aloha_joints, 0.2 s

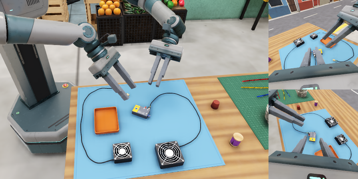R joints 97 16 -111 92 -127 52 77, 777 25 103, 63 22 -74, 33 -94 0, 58. L joints 74 33 -75 61 126 -51 115, 828 114 123, 28 -82 -50, -95 -32 0, 19. Torso joints 653. Camera 1165 -406 667, -46 55 -69, 74 67 4
[1.294, 0.573, -1.306, 1.061, 2.205, -0.897, 2.015, 0.15, 1.697, 0.281, -1.942, 1.611, -2.221, 0.911, 1.338, 0.45, 0.653]

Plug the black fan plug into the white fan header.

done
